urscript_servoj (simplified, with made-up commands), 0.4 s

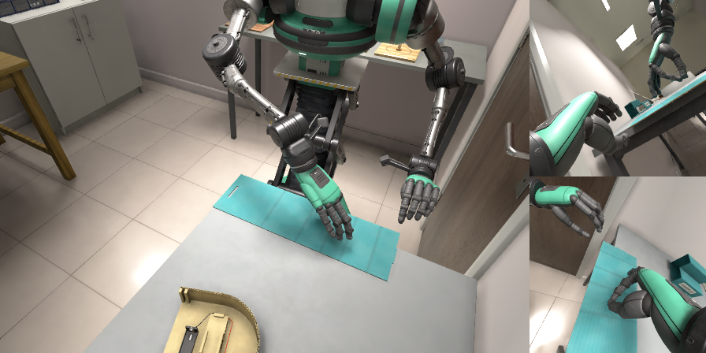R joints 72 -2 -77 57 75 -56 -18, 519 169 837, -6 -5 -100, 32 95 -7, 37, tips 22 42 124, 21 53 124, 4 135 117, -14 121 116, -31 111 98. L joints -31 33 6 103 31 33 1, 430 355 821, 89 -6 -46, -46 4 -89, 34, tips 15 -22 124, 21 -72 125, 4 -71 125, -12 -72 122, -27 -74 109. Torso joints 259. Base. Camera 1034 248 1405, -68 -29 -67, -40 92 1
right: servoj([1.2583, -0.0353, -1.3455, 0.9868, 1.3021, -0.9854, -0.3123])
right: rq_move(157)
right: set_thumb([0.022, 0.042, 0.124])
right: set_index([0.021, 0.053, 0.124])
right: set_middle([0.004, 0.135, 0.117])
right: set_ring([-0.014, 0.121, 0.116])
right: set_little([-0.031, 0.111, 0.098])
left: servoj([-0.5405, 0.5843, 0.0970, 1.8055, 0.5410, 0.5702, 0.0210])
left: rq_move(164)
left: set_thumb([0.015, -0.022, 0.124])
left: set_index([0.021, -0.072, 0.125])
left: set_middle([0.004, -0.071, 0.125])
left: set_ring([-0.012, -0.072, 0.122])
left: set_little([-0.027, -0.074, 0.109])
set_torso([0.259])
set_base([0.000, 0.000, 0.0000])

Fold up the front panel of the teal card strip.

right: servoj([1.3118, -0.1345, -1.4282, 0.8229, 1.4876, -0.9618, -0.5393])
right: rq_move(197)
right: set_thumb([0.022, 0.044, 0.123])
right: set_index([0.020, 0.048, 0.122])
right: set_middle([0.004, 0.134, 0.117])
right: set_ring([-0.014, 0.120, 0.116])
right: set_little([-0.032, 0.112, 0.097])
left: servoj([-0.2333, 0.4955, -0.1155, 1.2762, 0.4134, 1.1288, 0.1054])
left: rq_move(163)
left: set_index([0.021, -0.071, 0.125])
set_base([0.000, 0.000, 0.0001])
